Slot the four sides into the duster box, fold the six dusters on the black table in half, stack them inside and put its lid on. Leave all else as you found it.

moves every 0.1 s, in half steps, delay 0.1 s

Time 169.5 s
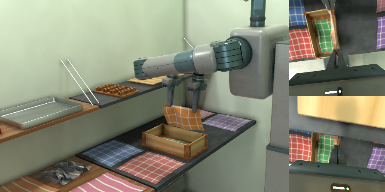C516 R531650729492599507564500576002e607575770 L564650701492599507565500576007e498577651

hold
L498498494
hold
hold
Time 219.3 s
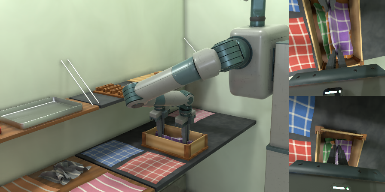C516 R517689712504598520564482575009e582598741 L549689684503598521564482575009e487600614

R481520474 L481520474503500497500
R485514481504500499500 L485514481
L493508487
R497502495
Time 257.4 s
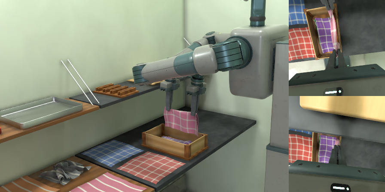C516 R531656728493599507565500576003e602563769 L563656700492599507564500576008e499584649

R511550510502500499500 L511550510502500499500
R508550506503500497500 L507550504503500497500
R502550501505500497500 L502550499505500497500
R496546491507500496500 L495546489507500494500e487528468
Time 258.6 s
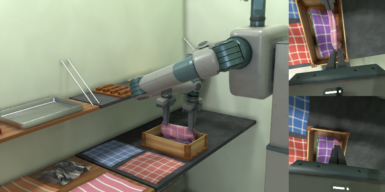C516 R525676721499599514565490576003e589576758 L558676694498599514564491576008e493597633

R475534469507500496500 L477534469
R475534469507500496500 L477534469507500496500
R475534469507500496500 L475534469505500497500e478510442
R475532469505500497500 L475532467505500495500e480508439
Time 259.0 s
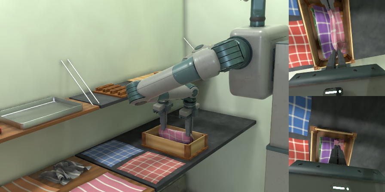C516 R521682717501598518564486575003e583580751 L554681689500598517564486576008e491600623

R475532467505500497500 L475532467505500495500e480506439
R475532467505500497500 L475532467505500495500e482508439
R475530467505500497500 L475530467505500497500e484508438
R475528469505500497500 L475528469505500497500e487508441
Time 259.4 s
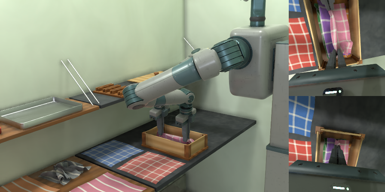C516 R517687712504598520564482575003e577584743 L550687684503598520564483575008e488601614

R478526471505498497500 L477526469505500497500e488504445
R481520476 L481522474e490504455
R487514483504500499500 L487516481
R493508489 L493508489502500499500
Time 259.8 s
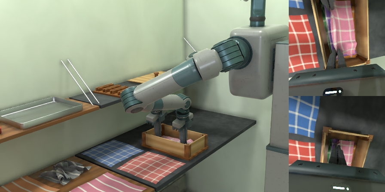C516 R513691708505597523563479575003e573587735 L546691680505597522563480575008e486602606

hold
R499500498
hold
L501498498
R502498499
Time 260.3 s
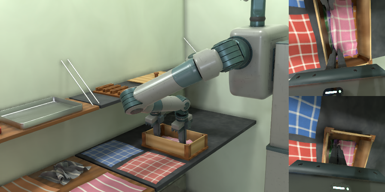C516 R513691707506597523564479574003e572588734 L546691679505597523563479575008e486602605

hold
hold
L504500501
R505498503 L505500503
hold
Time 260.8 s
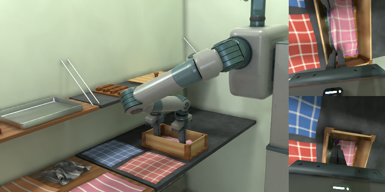C516 R513691707506597523564479574003e572588734 L546691679505597523563479575008e486602605

hold
hold
hold
R502498501499500498519 L502498499500500500514
hold
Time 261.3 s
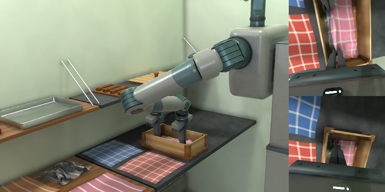C516 R513691707506597523564479574003e572588734 L546691679505597523563479575008e486603605

hold
hold
hold
hold
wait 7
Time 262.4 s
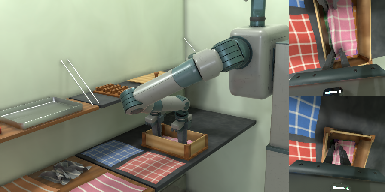C516 R513691707506597523563478574022e572588734 L546691679505597523563479575022e486602605

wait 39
R501484496 L503484497
R500468492 L502468493
R499446488501500502500 L501446487
R500432485499500502506 L500430484498500501505e481458497
R502420483497500505500 L500422484497500503500e479450508
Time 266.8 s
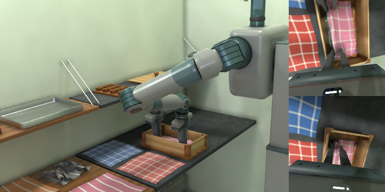C516 R513687706506597523563479574022e572584735 L546686678505597523563479575026e485599604

R506418482494498508503 L500420484493500504500
R507430486494498508500 L501434487493500506500
R508448490493500506500 L504450491493502504500
L505470495495502503500
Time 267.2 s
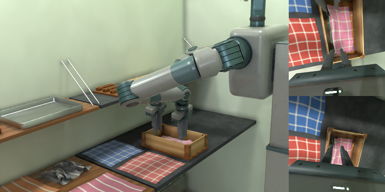C516 R513675704502598520563483575030e573577740 L545675676503598520563482575027e482592606

R505484495 L501484498497500503503
L501494498498500501500
R502496499
hold
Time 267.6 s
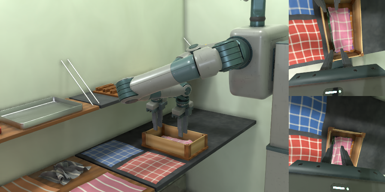C516 R513673703502598519564485575030e573576741 L545672675502598519564484575030e482591608

hold
hold
hold
R507496502 L490496484499500502500
R511494503499500502503 L472494466497500503506
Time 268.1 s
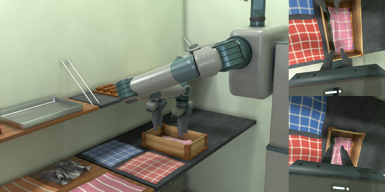C516 R513673703502598519564485575030e573576741 L545672675502598518564484575030e482591607

R518492506497500503500 L449492441495500503500
R522492505495498503503 L432490421493500504508e474460408
R527490501495498503500 L421490411493500504500e474452395
R532490498493500504503 L414490409491500504504e477448390
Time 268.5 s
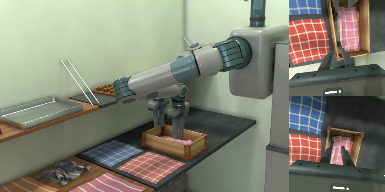C516 R516672704500599517564487576036e576575745 L536671664500599516564488576040e478586595

R542492487493500504500 L407494413489500505500e482448393
R552492476493500504503 L401496421489500505504e490452399
R561494465491500504500 L394498429487500505500e493452409
R567494456491500504503e523500523 L390502436487500505500e496454420
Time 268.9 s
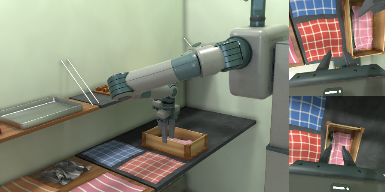C516 R523671701498599513564492576042e580575750 L520671651498599510565494576048e476579578

R567496441491500504500 L392506452489500505500
R564496427490500503500 L396510474490500503500
R557498411492500500500 L403518501492500502500
R551498396491500498504 L408522528494500500503
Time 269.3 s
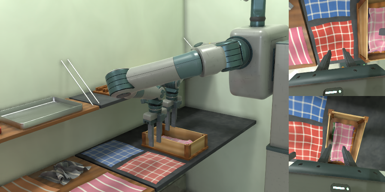C516 R533670691496600508564497577045e582576751 L504673646497600504565499576048e476573570

R546500384491500498500 L413526548496500499500
R541502380491500498500 L418528559496500499500
R529504381493500498500 L428530556498500499500e497510559
R512508381493500498500 L441532551498500499500e498512556
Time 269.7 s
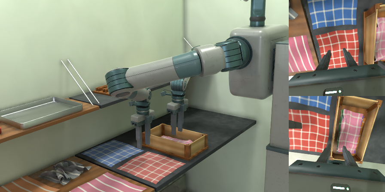C516 R539671673497600504564499577049e577580743 L490677653498600502565500576051e475574577

R486516386495500497500 L459532540e500514548
R463522390495500497500 L475534529e502518539
R447528394497500497500 L489534521500500500500
R438532398497500497500 L496536516
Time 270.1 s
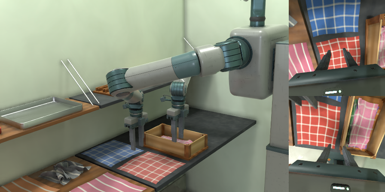C516 R535674655499600502564499577049e569586729 L485683659499600501565500576051e475576583

R436542405 L499538513
R438552413498500499500 L501540510498500501500
R443568424 L502542508
R448582435 L503544505
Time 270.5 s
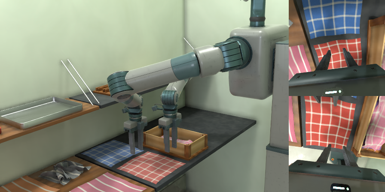C516 R524683640501600501564499577049e563591712 L484690661499600500565500576051e476580586

R456590450499500502500 L505548503500500500500
R465590460 L502548501
R477578475 L504544501
R488560485 L502536501
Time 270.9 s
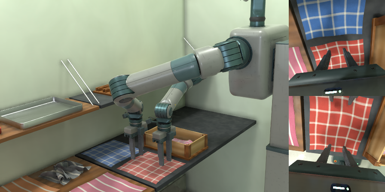C516 R518696634501600500564499577049e563600700 L484697661500600500565500576051e478585588

R497538495 L502522501
L502512499
hold
hold
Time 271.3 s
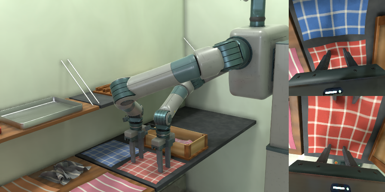C516 R518701633500600500564500577049e563602697 L484700661500600500565500576051e478587589

hold
R502498499
R499500498 L502500499
R499504496 L502504499
R499506496 L502506499
R499508498 L502508499
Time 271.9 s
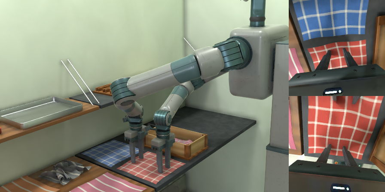C516 R517701633500600500564500577049e563603697 L484701661500600500565500576051e478588589

R502508499 L502508499
R502508499 L502508499
L502510499500500500497
R502506499
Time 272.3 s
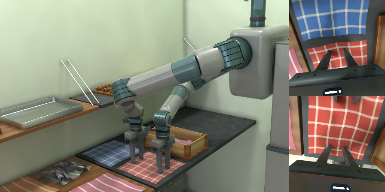C516 R517702632500600500564500577049e564603696 L484702661499600500565500576051e479588589

L502508499
hold
L502506499
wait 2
R502504499500500500492 L501506498500500500492
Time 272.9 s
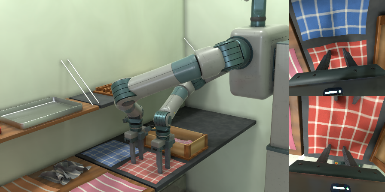C516 R517702632500600500564500577049e564603696 L484702661500600500565500576049e479588589

hold
hold
hold
R502506501500500500492 L502506499500498500490
L501504498500498500490
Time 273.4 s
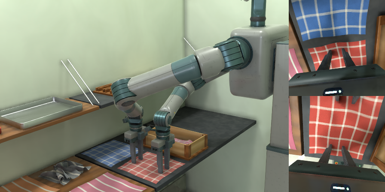C516 R517702632500600500564500577034e563603696 L484702661500600500565500576033e479588589

hold
R502504501 L502506499500500500500
R502504501500500500490 L502506499500500500492
R502504501500500500490
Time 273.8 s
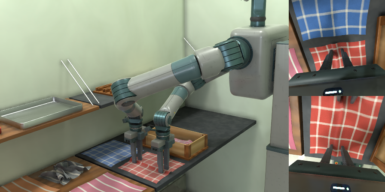C516 R517702632500600500564500577025e563603696 L484702661500600500564500577033e479588589

R502506501
hold
R502506501500500500492 L504506499500500500490
L504506499500500500490
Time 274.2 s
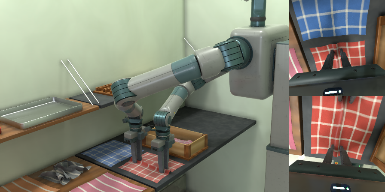C516 R517702632500600500564500577018e563603696 L484702661500600500564500577017e479588589

hold
R502504501
R502504501500502500491 L504506499500500500492
hold
R504506501
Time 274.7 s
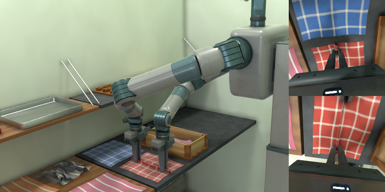C516 R517702632500600500564500577011e563603696 L484702661500600500564500577010e479588589

R504506501500500500500
R504506501500500500495 L502506499500500500495
R504504501500500500495 L502506499500500500495
R502506501500500500495
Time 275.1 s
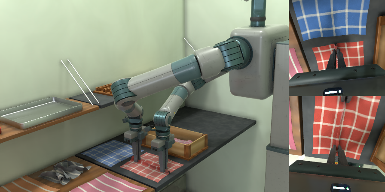C516 R517702632500600500564500577009e564603696 L484701661500600500564500577006e479588589

R502506501500500500495 L504506499
R502506501500500500495
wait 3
R502498501 L502498499
R502490501 L502492499
R502484501 L502486499
R502478501 L502480501
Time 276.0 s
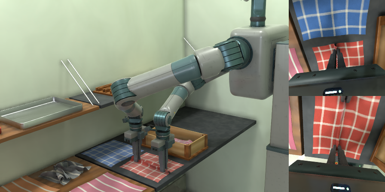C516 R517701632500600500564500577009e563603696 L484701661500600500564500577004e478588589

R502474501 L502476501
R502472501 L502474499
R502468501 L502468499
R502460501 L500460500
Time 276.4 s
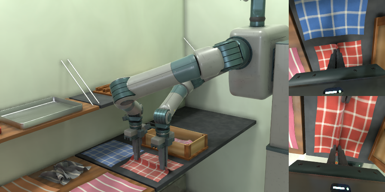C516 R517698632500600500564500577009e562600698 L484698661500600500564500577002e478586588

R501446502 L501446502501500502500
R499434504502500501500 L501432504
R501424504 L499422504502500501500e489456488
R501424504502500501500 L499422504502500501500
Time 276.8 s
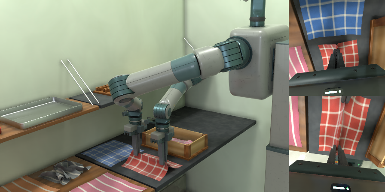C516 R516690633499600501564500577009e561595701 L484689661499600501564500577002e476581586

R502442501 L501442502
hold
hold
hold
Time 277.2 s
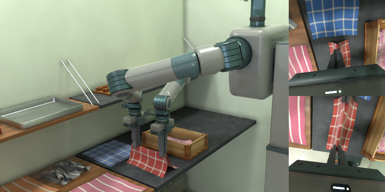C516 R516681633499600501564500577009e559591702 L483681661498600502564500577002e476577584

hold
R502498501
R502494501 L504494501
R503474505501500502500 L505474503501500502500
R504452509 L504452509
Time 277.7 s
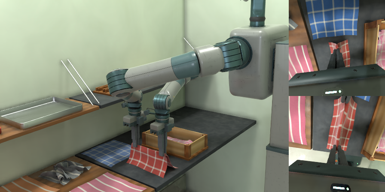C516 R516680633499600502564500577009e559590703 L483680661499600502564500577002e475576584

R506434515501500504500 L505432513501500504500
R509426518502500501500 L509426520
R510424524503500503500 L512426524503502503500
R514426529 L514426529
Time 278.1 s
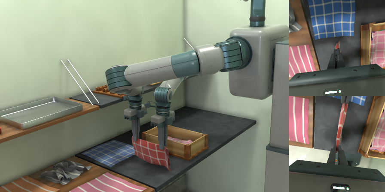C516 R517670636497600502564500577009e558583707 L484670664497600502564500577002e475572584

R515428535502500501500 L515428533e495464520
R518430537502500501500 L518428537502500501500
R521432542502500501500 L521432540501500504500
R523436541503500503500 L523436541
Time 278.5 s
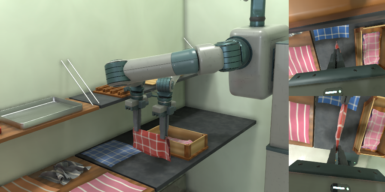C516 R519659641496600503564500577009e559576714 L486659669496600504565500576002e474566587

R526442545 L526442545501500504500
R531450548 L529450546
R534458551502502501500 L534458549502500501500
R539468554e525486557 L539468554502500501500
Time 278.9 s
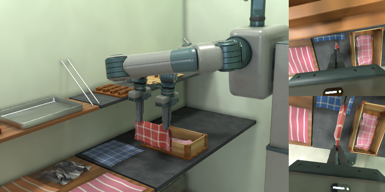C516 R523651648494600504564500577009e561570722 L490651677494600504565500576002e474563594

R542478559 L542478557
R547486562502500501500 L547484560502500501500e511496572
R550490563 L549490561e513500573
R552494563 L552494563e513496573
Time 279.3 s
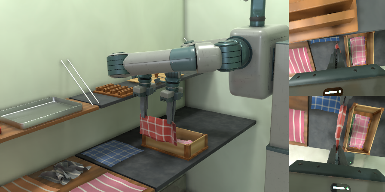C516 R529648658493600506565500576009e566568732 L496648686493600505565500576002e475562604

R552496563 L552496563502500501500e515502573
R552498563 L552496563
R549494561502500501500 L549494560
R546494556 L545494554502500501500
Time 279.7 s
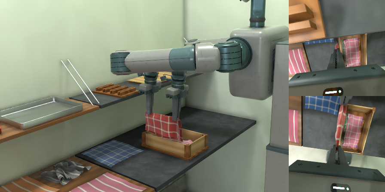C516 R537648668493600506565500576009e572568742 L504648696493600506565500576002e477562615

R538496544 L538496544
R529498532 L530498534
R520498520 L518498520
hold
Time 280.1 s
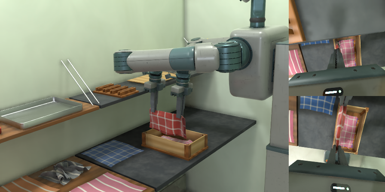C516 R542647674492599507565500576009e576567747 L509647702492599507565500576002e479563621

L505498503
hold
hold
hold
